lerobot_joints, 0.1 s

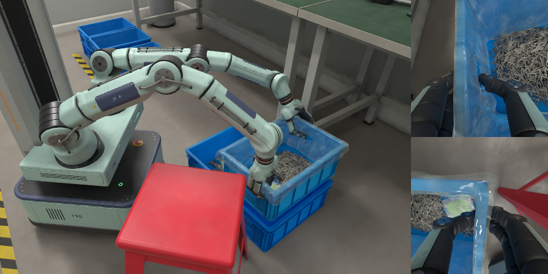R joints -20 65 -40 69 12 61 104, 747 -182 351, 7 12 -99, -72 -68 -14, 1, tips 0 -10 177, 15 13 179, -15 13 180. L joints -6 81 -37 35 37 45 -1, 952 187 337, 54 -24 -80, -70 -66 -28, 2, tips 0 8 176, 15 -21 178, -15 -12 178. Torso joints 27. Camera 624 -991 1248, -9 77 -63, 99 11 -1
{"right_j1.pos": -20.4, "right_j2.pos": 64.8, "right_j3.pos": -39.7, "right_j4.pos": 69.1, "right_j5.pos": 12.5, "right_j6.pos": 60.5, "right_j7.pos": 103.6, "right_grip.pos": 0, "right_thumb_x.pos": 0.0, "right_thumb_y.pos": -10.2, "right_thumb_z.pos": 176.6, "right_index_x.pos": 15.2, "right_index_y.pos": 12.7, "right_index_z.pos": 178.9, "right_middle_x.pos": -15.2, "right_middle_y.pos": 13.3, "right_middle_z.pos": 179.5, "left_j1.pos": -5.9, "left_j2.pos": 81.2, "left_j3.pos": -37.2, "left_j4.pos": 35.2, "left_j5.pos": 37.1, "left_j6.pos": 44.6, "left_j7.pos": -0.8, "left_grip.pos": 1, "left_thumb_x.pos": 0.0, "left_thumb_y.pos": 8.2, "left_thumb_z.pos": 175.6, "left_index_x.pos": 15.2, "left_index_y.pos": -21.3, "left_index_z.pos": 177.8, "left_middle_x.pos": -15.2, "left_middle_y.pos": -11.6, "left_middle_z.pos": 177.8, "t1.pos": 26.7}

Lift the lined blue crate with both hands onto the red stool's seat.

{"right_j1.pos": -22.9, "right_j2.pos": 60.7, "right_j3.pos": -40.7, "right_j4.pos": 71.7, "right_j5.pos": 10.9, "right_j6.pos": 63.0, "right_j7.pos": 103.4, "right_grip.pos": 0, "right_thumb_x.pos": 0.0, "right_thumb_y.pos": 21.3, "right_thumb_z.pos": 157.7, "right_index_x.pos": 15.2, "right_index_y.pos": -13.9, "right_index_z.pos": 165.4, "right_middle_x.pos": -15.2, "right_middle_y.pos": -13.8, "right_middle_z.pos": 165.4, "left_j1.pos": -9.1, "left_j2.pos": 74.7, "left_j3.pos": -36.4, "left_j4.pos": 44.4, "left_j5.pos": 37.2, "left_j6.pos": 42.3, "left_j7.pos": -3.3, "left_grip.pos": 0, "left_thumb_x.pos": 0.0, "left_thumb_y.pos": -20.3, "left_thumb_z.pos": 158.1, "left_index_x.pos": 15.2, "left_index_y.pos": 2.1, "left_index_z.pos": 168.1, "left_middle_x.pos": -15.2, "left_middle_y.pos": 10.7, "left_middle_z.pos": 166.2, "t1.pos": 27.7}
